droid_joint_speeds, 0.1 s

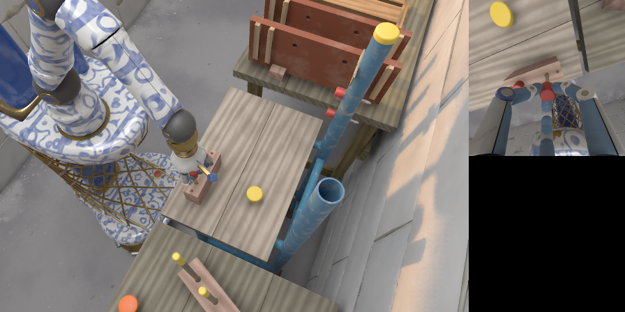R joints -16 20 -21 121 11 40 127, 446 -14 980, 2 0 -100, -76 -65 -1, 17, tips 0 -16 145, 15 9 145, -15 8 145. Torso joints 588. Base. Camera 714 -296 1869, -19 38 -90, 90 43 -1

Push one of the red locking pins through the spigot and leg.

[-0.22, -0.30, -0.10, 0.18, -0.31, -0.41, 0.16, 0.88, 0.000, 0.000, 0.000, 0.000, 0.000, 0.000, 0.000, 0.000, 0.000, 0.000, 0.000, 0.000, 0.00]
